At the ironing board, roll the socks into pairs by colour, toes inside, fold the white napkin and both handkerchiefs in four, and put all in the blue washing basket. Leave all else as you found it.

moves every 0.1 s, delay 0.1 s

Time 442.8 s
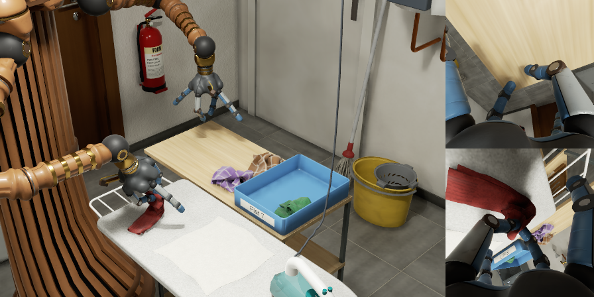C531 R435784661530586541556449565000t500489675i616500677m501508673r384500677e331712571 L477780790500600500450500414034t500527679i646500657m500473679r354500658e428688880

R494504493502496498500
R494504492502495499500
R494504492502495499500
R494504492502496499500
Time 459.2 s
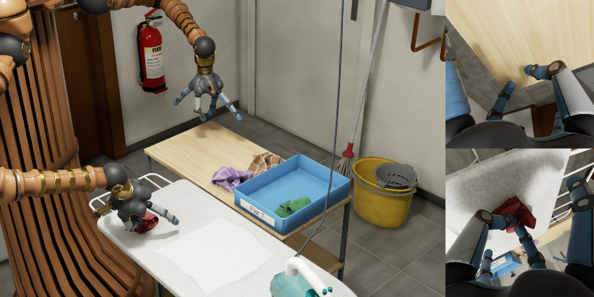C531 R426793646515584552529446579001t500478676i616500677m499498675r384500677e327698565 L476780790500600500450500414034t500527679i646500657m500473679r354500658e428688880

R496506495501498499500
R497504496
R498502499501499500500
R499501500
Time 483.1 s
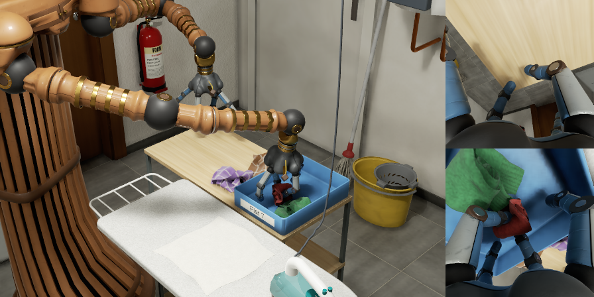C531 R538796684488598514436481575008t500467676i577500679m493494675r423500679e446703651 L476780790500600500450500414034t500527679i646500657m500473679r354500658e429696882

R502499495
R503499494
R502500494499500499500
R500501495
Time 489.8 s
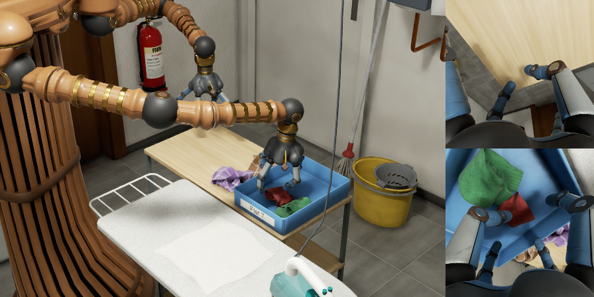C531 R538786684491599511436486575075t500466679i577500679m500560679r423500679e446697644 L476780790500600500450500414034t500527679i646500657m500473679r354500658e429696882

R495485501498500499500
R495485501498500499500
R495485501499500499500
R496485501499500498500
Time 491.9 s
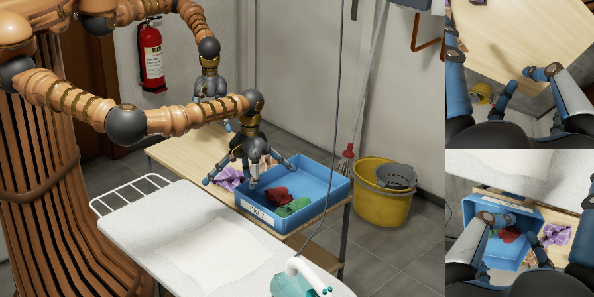C531 R510773661500600501485499599035t500476679i646500657m500531680r355500659e426686599 L482775774500600500408500460018t500520677i639500664m500483676r357500660e449690871

R467499472499516501500t500509495i497500503m500487493r502500501e476497472 L505497473500519499500t500504502
R465499471499516501500t500499500i499500500m500496500r499500499e474499472 L505498471500518499500i504500496r499500499
R461501471500516501500t500502498i499500501m500493498r499500499e469501470 L504498467499518500500
R459500470500515501500t500505497i496500504m500489495r501500500e465500469 L503497462499518500500i499500500
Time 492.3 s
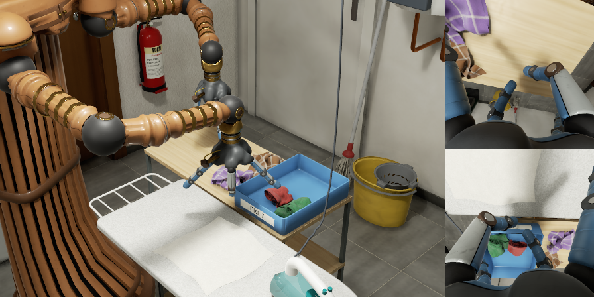C531 R494773648501600500510500599024t500479677i644500659m500522677r358500661e412685584 L484774760500600500401500488028t500524679i646500657m500476679r354500658e461689861

R457501469500515501500t500497502i502500499m500501502r496500496e464500471 L502497458500518500500
R456502470500516501500e463501473 L502498455500519500500
R457501471500516501500r496500497e462499475 L502498454500519499500
R458502473501516501500i502500498r497500497e462501478 L501498453500518499500
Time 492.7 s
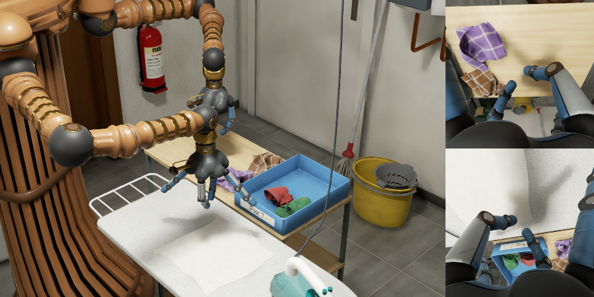C531 R476774635501600500534500594026t500477679i644500659m500522679r359500662e394684572 L485774741500600500401500517028t500524679i645500657m500476679r354500658e475689843

R462502476501516501500t500499500r495500496 L501498453499518500500
R466503480500516501500r495500496 L500499454499518500500i500500501e524500455
R472502484500515501500 L500499456499518500500e521499456
R477502488500514501500i503500497 L500499457499519500500i500500501e518500457
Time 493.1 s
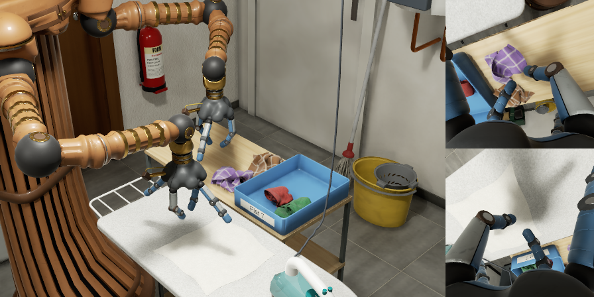C531 R461775626501600500556499583027t500476679i644500660m500523679r354500658e378685564 L486773720499600500410499544028t500524679i647500657m500476679r354500658e486688823

R480503490500514501500r499500499 L500500457499519499500e516500455
R481504491500514501500 L499501457500518499500
R482504492500513501500 L498501456500518500500i501500499
R484504493500513500500 L497501455499518500500
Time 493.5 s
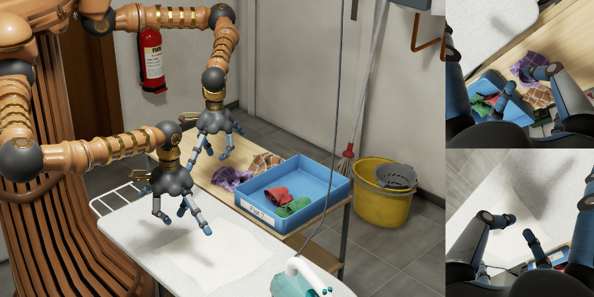C531 R452777622500600500573500569027t500476679i644500660m500523679r356500659e369687561 L485774700499600501427499568028t500524679i645500659m500476679r354500658e492688803

R486505494500513500500 L497502457499518499500e507501456
R486505495500514500500 L497503459499519499500e505499458
R488505496500514500500 L497503461499519499500e502503459
R490505497500513501500 L497504464499518500500e501503464
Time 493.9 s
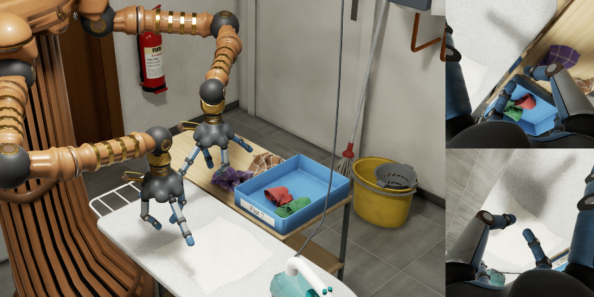C531 R447780619501600500586499552027t500476679i644500660m500523679r356500659e362689560 L484775681500600501450499586028t500524679i645500659m500476679r354500658e494689783

R492505499500512501500 L498504469499518500500
R494505500499511500500 L500504473499518499500
R496504500499508500500e499502500 L500504477499518499500
R496505501500504500500 L499506479499518500500
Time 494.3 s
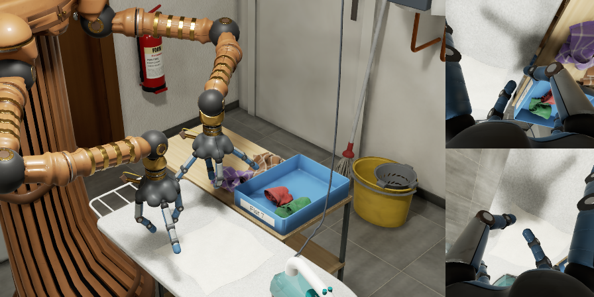C531 R444782618500600500593500537027t500476679i644500660m500523679r355500659e360691560 L484778668500600501476499597028t500524679i645500659m500476679r354500658e494689770

R497505501500503500500 L499507480499518500500
R497506501500503500500 L499509481499518500500
R497506500500503500500 L500509482499518499500
R497506501500503500500 L500510484499519499500e496504479
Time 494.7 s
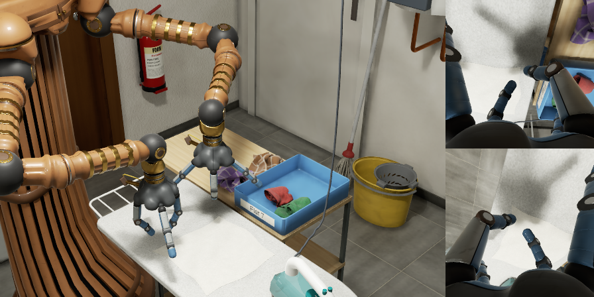C531 R443785618500600500595500532027t500476679i644500660m500523679r355500659e359693560 L484782659500600500504500600028t500524679i645500659m500476679r354500658e492692761

R498505502500503500500 L499511486500519500500e496503482
R498505501500503500500 L500512489500518500500e496505484
R498506501500502500500 L500513491499518499500
R499505502500502500500 L500512494499517499500
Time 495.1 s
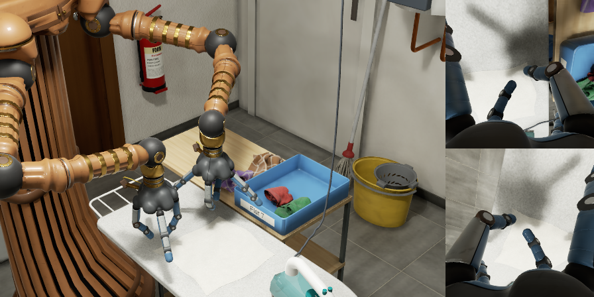C531 R442788618500600501596500529027t500476679i644500660m500523679r355500659e358696560 L484787653500600501533500594028t500524679i645500659m500476679r354500658e490694754

R499502502 L499507497499510500500
R499500501499501499500
hold
R500499501500500500500
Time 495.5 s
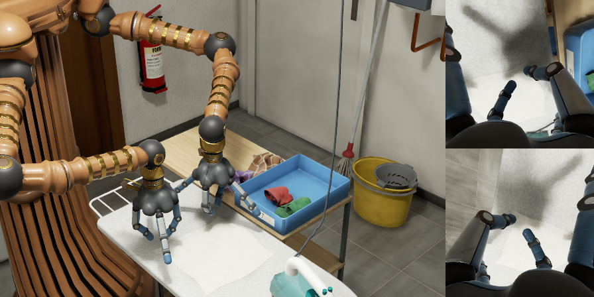C531 R442789618501600500596500527027t500476679i644500660m500523679r355500659e358697560 L484789652500600500542500591028t500524679i645500659m500476679r354500658e490695754

R500499501
hold
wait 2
R500499502 L500499502
R501499503 L500499504
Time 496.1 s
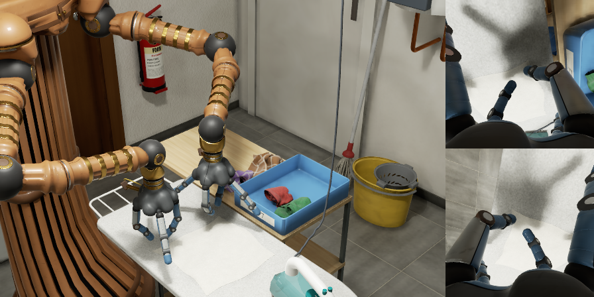C531 R442789618500600500596500527027t500476679i644500660m500523679r355500659e358697560 L484789652500600500541500591028t500524679i645500659m500476679r354500658e490695754

hold
L500499502
hold
hold
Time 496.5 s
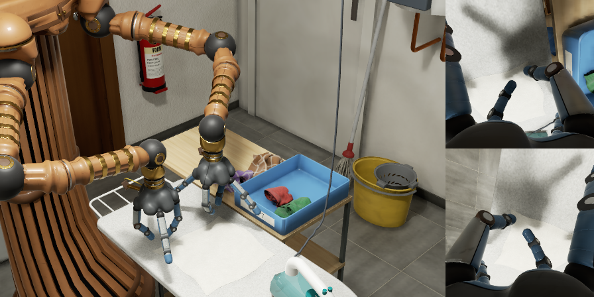C531 R443789618500600500596500527027t500476679i644500660m500523679r355500659e359697560 L484789652500600500541500591028t500524679i645500659m500476679r354500658e490695754

R500501501 L499500500
R501503501 L500502499
R502505500500501500500 L501506498500499500500
R503508499500502500500 L501508497500498500500
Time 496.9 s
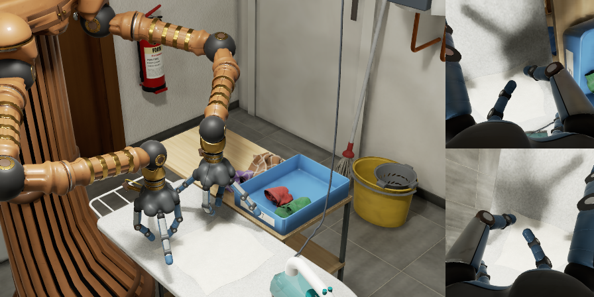C531 R443791618500600500596500526027t500476679i644500660m500523679r355500659e359698560 L485791651500600500541500591028t500524679i645500659m500476679r354500658e490696753

R503510498500503500500 L501510497500498500500
R503511499 L501511498500498499500
R502511500499502500500e505505502 L500512499500498499500e497505493
R500511500499502500500e504505502 L500511500500498500500
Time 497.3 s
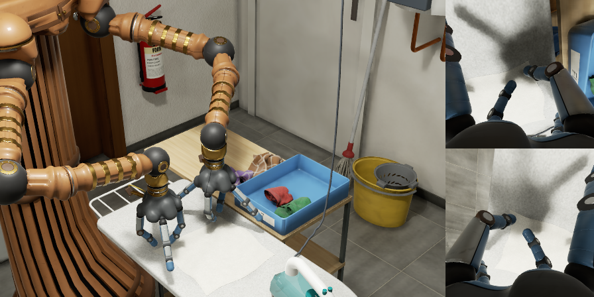C531 R445796617500600500597500523027t500476679i644500660m500523679r355500659e360701561 L485796650500600500538500593028t500524679i645500659m500476679r354500658e489699751

R500510500e503506502 L500510501
R499509501 L499509501
R499506502 L499507501
R500504502 L499504501
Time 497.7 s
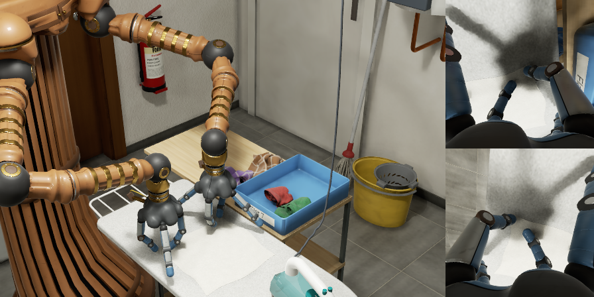C531 R445800617500600500598500522027t500476679i644500660m500523679r355500659e361703562 L485800649500600500537500593028t500524679i645500659m500477678r354500658e488701750

hold
Rm501501500
R500502501 L500502502
Rm501502500 Lm501499501
Rt500503500i502500498m501498500 Lt500497500m500501501
R501502501t500505500m500496500 L499502501t500495500m500504501
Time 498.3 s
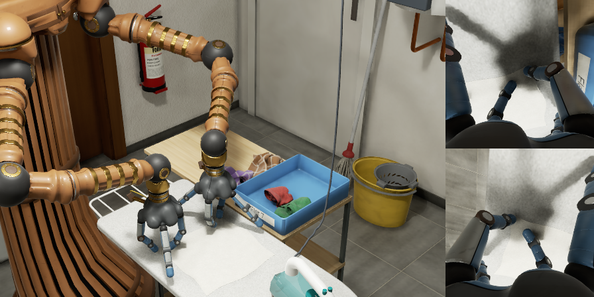C531 R445800617499600500598501522027t500476679i644500660m500523678r355500659e361703562 L485800649500600500537500593028t500524679i645500659m500477678r354500658e488701750

R502502502t500499500 L499502499
R503502502t500498500m500495500 L499502499t500495500m500504500
R503502502m500495500 L499502500t500495500m500498500
R503502502m500496500 L498502500t500495500
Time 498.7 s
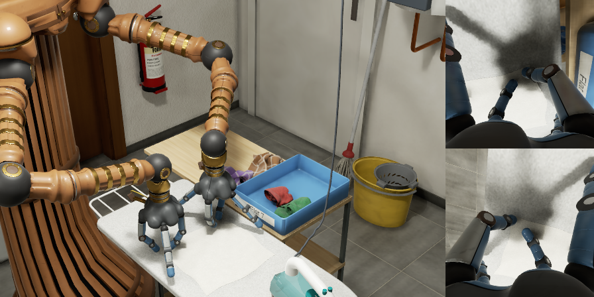C531 R446800617499600500598501522023t500477679i643500661m500519678r355500659e362703562 L485800648500600500537500593017t500518679i645500659m500481678r354500658e487701749

R503502502m500496500 L498502499t500495500
R503502502m500496500 L497502497t500495500
R503502502m500496500 L497502497t500495500
R503502502m500496500 L498502497t500496500
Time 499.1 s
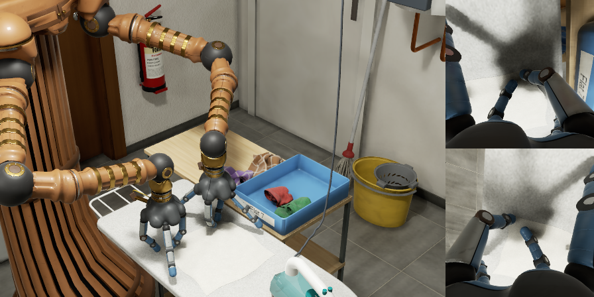C531 R447800617499600500598501522019t500475679i643500661m500514678r355500659e363703563 L485800648500600501537499593012t500511679i645500659m500480678r354500658e487701748

R503502502m500496500 L498502498499500500500t500496500
Rm500496500 Lt500496500
Rm500496500 Lt500496500
Rm500495501 Lt500495501
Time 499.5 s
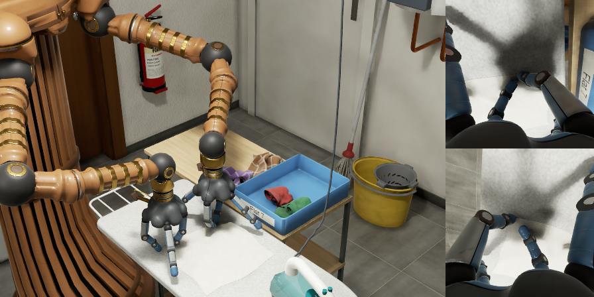C531 R448800617499600500598501522015t500475679i643500661m500509679r355500659e364703563 L484800647500600500537500593007t500506679i645500659m500479678r354500658e487701747

Rm500494502 Lt500494499i501500499m500504498r500500501
Lt500488492i498500502m500518491r506500505
Rt500510495i502500498m501488491r501500500 Lt500481484i494500505m500530481r507500506
Rt500519490i498500501m501477480r504500503 L499500500t500482485i491500507m500529481r510500509
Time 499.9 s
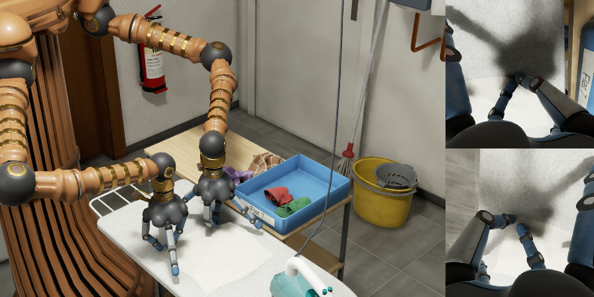C531 R449800618500600500598500522007t500476679i643500661m499502680r356500659e364703563 L484801647500600500537500593000t500498676i643500660m500485675r358500661e487702747

Rt500524486i494500505m501470472r507500506 Li491500507r507500505
Rt500519489i493500506m500475478r507500505 Li494500505r505500504
R500499502t500496503i508500493m500506506r491500492 Li497500502r506500504
Rt500498503i510500491m500504505 Lr507500504
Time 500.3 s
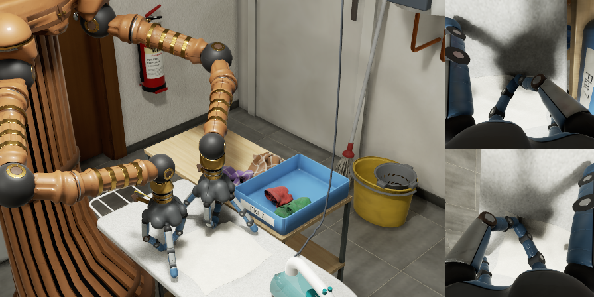C531 R448801617500600500598500522000t500484676i635500667m500497675r365500667e363704563 L484801646500600500537500593000t500499675i631500670m500486675r368500669e487702747

Rt500499503 Li498500501r505500503
Rt500502501 Li497500502r504500503
Rt500504501 Li496500502r505500503
Rt500505500 Li496500502r503500502
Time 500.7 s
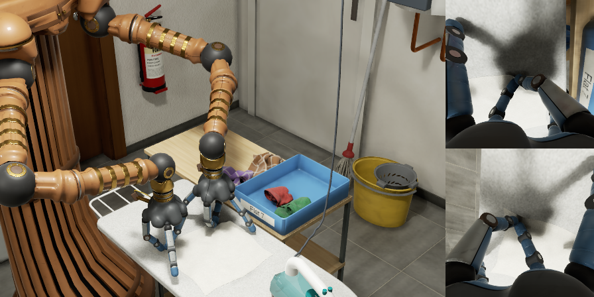C531 R448800617500600500598500522000t500483679i645500658m500499678r354500658e364703563 L484801646500600500537500593000t500499675i628500671m500486675r373500672e487702747

Rt500505500 Lr499500499
Rt500509495i498500502m500489494r503500502 Li496500502r499500499
Rt500517489i495500505m500475484r507500506 Li495500502
Rt500517489i495500505m500475484 L500500502t500484488i497500501m500525483r499500500
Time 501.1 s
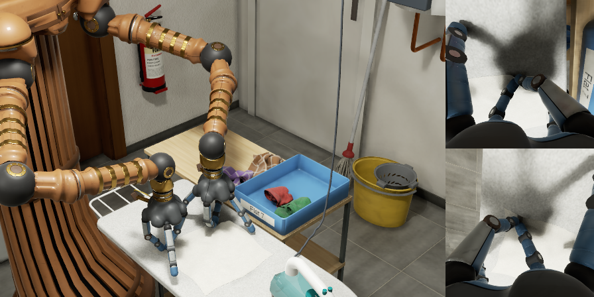C531 R448800617499600500598501522000t500486679i645500658m500500679r356500659e364703563 L484801646500600500537500593000t500499675i623500674m500486675r376500673e487702747

R498502501t500508493i498500502m500491493r502500502 L500499503t500498496i508500495m500514492r492500495
R497502501t500497498i502500498m500513501r496500497 L500499504t500514501i517500490m500499500r483500488
R496502501t500491500i504500496m500525502r494500495 L500499504t500523505i516500490m500490504
R495502500m501526502 L500499504t500520503i516500488m500488505r487500490
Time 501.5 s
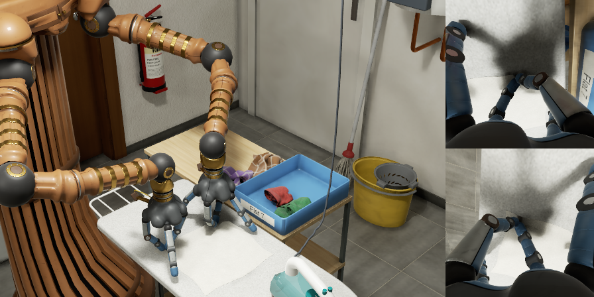C531 R448800617500600500598500522000t500484677i642500662m499502678r357500660e363704563 L485801647500600500537500593000t500507676i632500668m500488674r367500668e487702748

R496500500i505500496m501527501 L500499504t500515503i511500491r493500495
R496500501t500494502m501522500 L500501504t500511502m500495502r495500496
R496501501t500495502m501517500 L500501504m500496502r495500495
R497500500m500512500 L500501504t500506502m500496502
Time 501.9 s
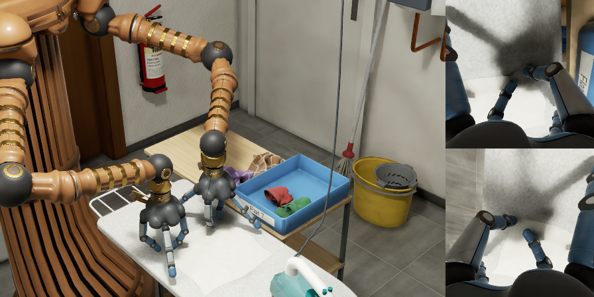C531 R446801617500600500598500522030t500479677i645500658m500529677r354500658e361704562 L485800648500600500537500593026t500524678i645500658m500478678r357500661e488702750

R497500500t500504499i498500502m500490497r503500503 L501501505t500504501
R496500500t500513494i494500505m500473490r507500506 Lm500496501
R497500501t500520488i493500506m500462482r507500506
Rt500515490i492500506m500473485r508500506 Lt500501500m500501499
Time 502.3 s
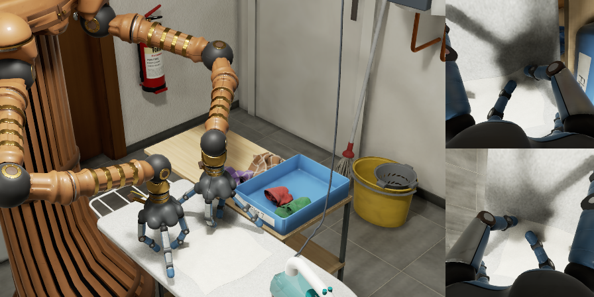C531 R445801617500600500598500522011t500487674i643500661m500518672r358500661e360704562 L485800649500600500537500593029t500525678i645500658m500476678r354500657e488702750

Rt500485508i503500497m500517510r497500498 Lt500496498i497500502m500507497r503500503
R500499501t500485509i507500494m500519512r493500494 Lt500492496i494500505m500513494r506500505
Rt500486507m500515511 Lt500487494i492500506m500519490r508500506
Rt500493503i504500497m500505504 Lt500491496i492500506m500514493r508500506
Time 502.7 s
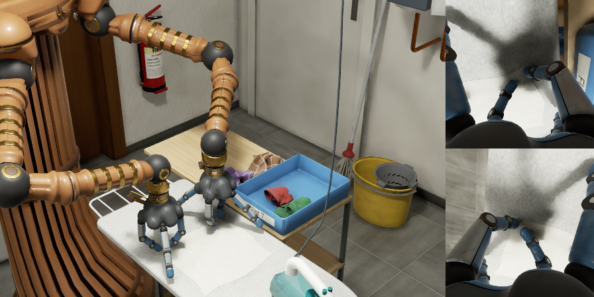C531 R445801617500600500598500522021t500482676i644500659m500522677r357500660e361704562 L485801649500600500537500593016t500520675i642500661m500485674r358500660e488702750

Rt500494502 Lt500496499i492500506m500506497r508500506
Rt500494501 Lt500510506i508500493m500483509r494500495
R498501502m499503502 L499500502i510500492r492500494
R497501503 L497500504r491500493
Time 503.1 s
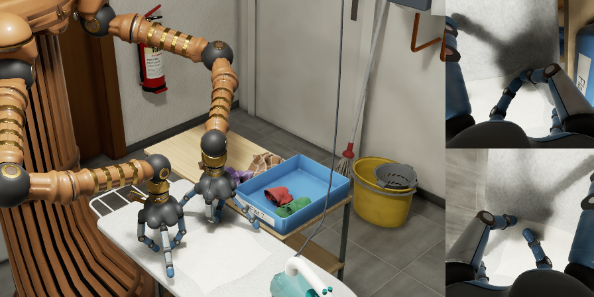C531 R445801617500600500598500522025t500477677i646500657m500522678r355500658e360703562 L485801649500600500537500593012t500518676i639500663m500487674r362500663e488702750

R494501506m500504503 L494500507r495500496e501498501
R490501509500500500500 L491500509t500505502m500495502
R487502511 L488501511m502495503
R486502512t500501501e499501500 L487501512m502496502
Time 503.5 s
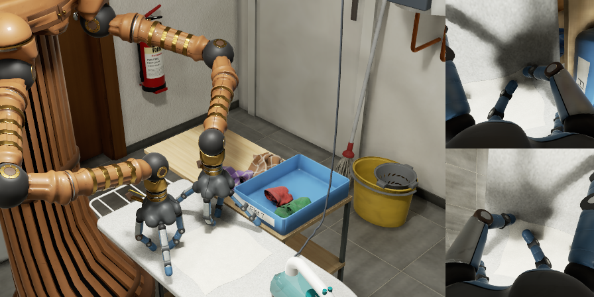C531 R443800619501600500598499522030t500475678i646500657m497524679r355500658e358704562 L483800652500600500537500593025t500523678i645500658m499478678r355500658e489701753

R486502513m505502501 L487501513t500502501
R486502513m506502501 L487502513t500502501m503496502
R487502514t500501500 L487502513
R488502512m506501500 L487502512
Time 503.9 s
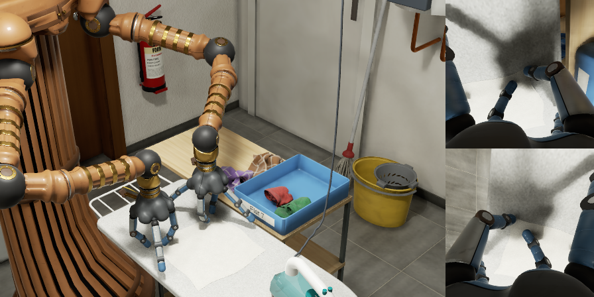C531 R437800624501600500598499522029t500476679i646500657m498525679r355500658e357704562 L478800656500600499537501593027t500524678i645500658m498477678r354500658e490701757

R490502510 L489502510m504496502
R492502507m505501501 L492502507t500502502
R495502505t500499501 L495502505
Rm503501501 L497502503
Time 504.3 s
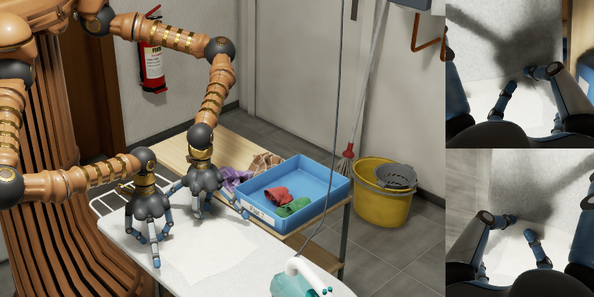C531 R434800627501600500598499522028t500477678i646500657m501524679r355500658e356705562 L475800659500600499537501593027t500523679i645500658m499477679r354500658e490701759

R497502502 Lm503496502
Rt500498501m502501501
hold
R497502503 L497502503
R495502505t500497501m502500500 L495502505m503495502
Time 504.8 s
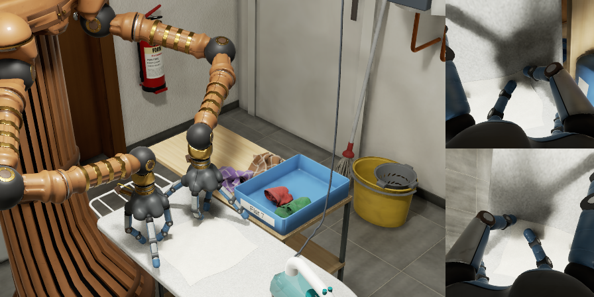C531 R434800627501600500598499522028t500477679i646500657m501524679r355500658e356705562 L475800660500600500537500593027t500523679i645500658m500477679r354500658e490701759

R490502509m502500500 L491502508t500503501e500501501
R486502512 L487502512e501499504
R483502515 L483502516m504496502
R481502518m501501500 L481502518t500503501
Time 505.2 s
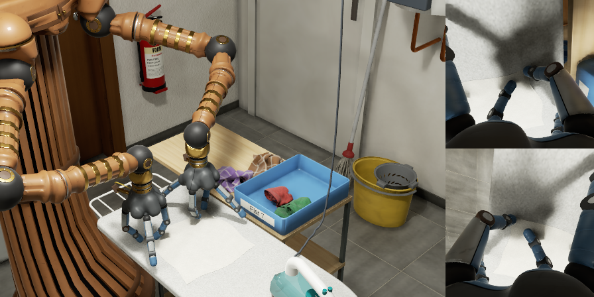C531 R430800630501600500598499522028t500477678i646500657m501524679r355500658e355706562 L471800663500600499537500593028t500523679i645500658m500476679r354500658e491701762

R480502520 L480502519
R480502519e500505501 L480502519t500503501
R480502519t500496502e500505501 L480502519t500503501
R480502519m501500501e500507502 L480502519m502497501
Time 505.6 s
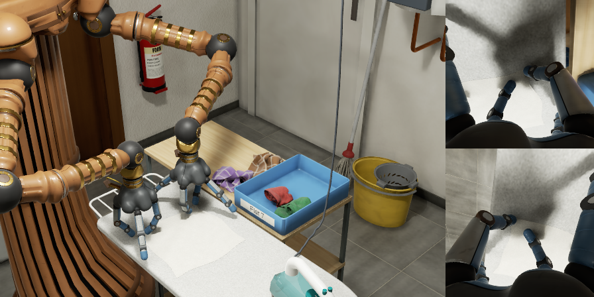C531 R423800637501600500598499522028t500477678i646500657m501524679r355500658e354708562 L463800670500600499537501593029t500524679i645500658m501476679r354500658e491701768

R480501519e500507502 L480502519
R480501519e500508502 L479503518
R481502518t500496502m501500500e501509503 L481502517
R483502516m501500500e501509503 L483502516t500502501m501498501
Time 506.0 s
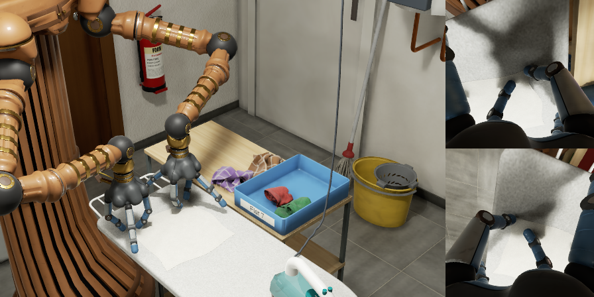C531 R415800645501600500598499522028t500476679i646500657m500524679r355500658e354711563 L455800677501600499537501593030t500524679i645500658m501475679r354500658e492702772

R486502513e501506502 L486502513
R490502509m501500500 L490502510m501499501
R494502505 L494502506t500501501
hold
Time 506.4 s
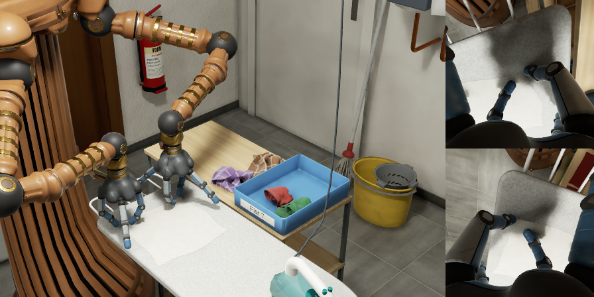C531 R410800649500600500598500522028t500477679i646500657m500524679r355500658e354713564 L451800682500600499537501593030t500525679i645500658m500475679r354500658e492702774

Lm502499501
hold
Rt500495502
R498500502t500489502m500506500 L499500502500499500500t500508500m502493500
R498496502500501500500t500481502m500514500 L499497502500497500500t500515500m502486500
R499490501500502500500t500476501m500517500 L499489501500493500500t500521499m502480499
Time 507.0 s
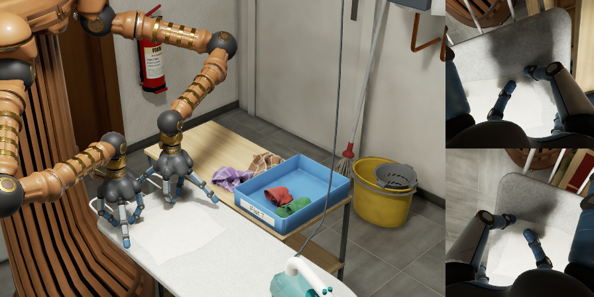C531 R410800649500600500598500522035t500471680i646500657m500526679r355500658e354713564 L451800682500600500535500593036t500528679i645500658m501473679r354500658e492702774

R500483500500502500500t500488499m500512500 L500481499500489500500t500510500m499488500e502491499
R501482498500503500500t500500498 L502481498500486500500t500502500m499496500
R501487497500505500500t500506499m500501500 L504486498500484500500m498501500
R501491497500506500500 L505490497500483500500
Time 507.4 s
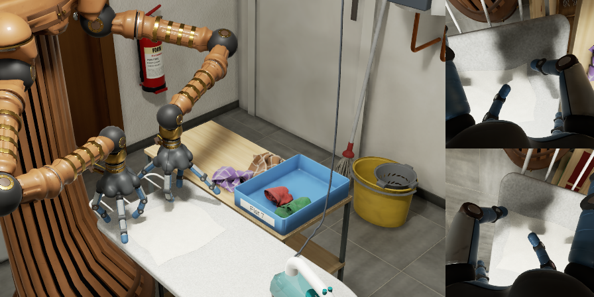C531 R410793648500600500599500517064t500457679i646500657m500540679r355500658e352710562 L451793681500600500518500598063t500541679i645500658m501459679r354500658e492700774

R502493497500506500500 L506492495500482500500t500499500
R502494496500506500500 L507493494500482500500
R503495496500507500500 L508495494500483500500e499502496
R503496495500507500500 L509495494500483500500e499502496
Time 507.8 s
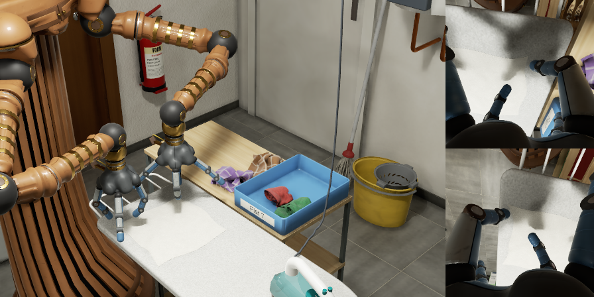C531 R411791646500600500600500508061t500460679i646500657m500540679r355500658e350710562 L454790678500600500490500600061t500540679i645500658m500460679r354500658e492701774

R503497495499506500500 L510496493500483500500e499504497
R504498494499506500500 L509497493500483500500e499504496
R505498494500507500500 L510498493500482500500e499504496
R506498494500509500500 L509499493500484500500e499504495
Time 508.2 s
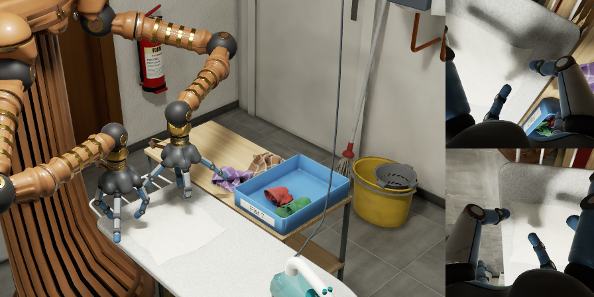C531 R413789643500600500600500497061t500460679i646500657m500540679r355500658e348710562 L459788675500600500464500593061t500540679i645500658m500460679r354500658e492703772

R507499493500512500500 L509499492499486500500e499503496
R508500492500514500500 L510500491499487499500e498505494
R510501491499516500500 L512501491500488499500e498505493
R512502489499518500500 L512503491500489500500e498505492
